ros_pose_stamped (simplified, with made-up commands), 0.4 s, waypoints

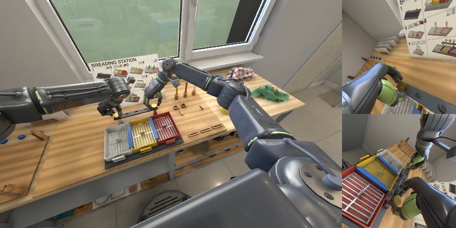R 556 -101 928, 1 1 -100, -5 100 1, 32, tips 15 23 125, 24 71 125, 7 70 125, -10 41 66, -21 39 59. L 559 102 929, 0 1 -100, -65 -76 -1, 32, tips 15 -23 124, 24 -71 125, 7 -70 125, -10 -40 66, -22 -39 60. Base. Camera 98 -29 1369, 62 -23 -75, -35 -94 0
right_pose: {position: {x: 0.5560, y: -0.1008, z: 0.9284}, orientation: {x: -0.027, y: 1.000, z: 0.005, w: 0.004}}
right_gripper: {position: 0.0321}
right_thumb: {thumb_x: 0.0154, thumb_y: 0.0233, thumb_z: 0.1245}
right_index: {index_x: 0.0240, index_y: 0.0706, index_z: 0.1251}
right_middle: {middle_x: 0.0066, middle_y: 0.0701, middle_z: 0.1254}
right_ring: {ring_x: -0.0100, ring_y: 0.0406, ring_z: 0.0657}
right_little: {little_x: -0.0214, little_y: 0.0394, little_z: 0.0594}
left_pose: {position: {x: 0.5593, y: 0.1017, z: 0.9291}, orientation: {x: -0.939, y: 0.345, z: 0.000, w: 0.006}}
left_gripper: {position: 0.0320}
left_thumb: {thumb_x: 0.0146, thumb_y: -0.0235, thumb_z: 0.1243}
left_index: {index_x: 0.0238, index_y: -0.0708, index_z: 0.1251}
left_middle: {middle_x: 0.0065, middle_y: -0.0703, middle_z: 0.1250}
left_ring: {ring_x: -0.0099, ring_y: -0.0402, ring_z: 0.0659}
left_little: {little_x: -0.0217, little_y: -0.0392, little_z: 0.0598}
base: {forward: 0.0000, left: 0.0000, turn_left: 0.000}

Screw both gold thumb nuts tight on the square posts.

right_pose: {position: {x: 0.5551, y: -0.0999, z: 0.9273}, orientation: {x: -0.206, y: 0.979, z: 0.003, w: 0.006}}
right_thumb: {thumb_x: 0.0153, thumb_y: 0.0234, thumb_z: 0.1245}
right_middle: {middle_x: 0.0066, middle_y: 0.0700, middle_z: 0.1255}
right_ring: {ring_x: -0.0100, ring_y: 0.0406, ring_z: 0.0655}
right_little: {little_x: -0.0216, little_y: 0.0395, little_z: 0.0588}
left_pose: {position: {x: 0.5577, y: 0.1013, z: 0.9276}, orientation: {x: -0.985, y: 0.171, z: 0.002, w: 0.007}}
left_thumb: {thumb_x: 0.0147, thumb_y: -0.0236, thumb_z: 0.1243}
left_middle: {middle_x: 0.0066, middle_y: -0.0703, middle_z: 0.1250}
left_ring: {ring_x: -0.0099, ring_y: -0.0399, ring_z: 0.0654}
left_little: {little_x: -0.0214, little_y: -0.0392, little_z: 0.0595}
base: {forward: 0.0000, left: -0.0001, turn_left: 0.000}
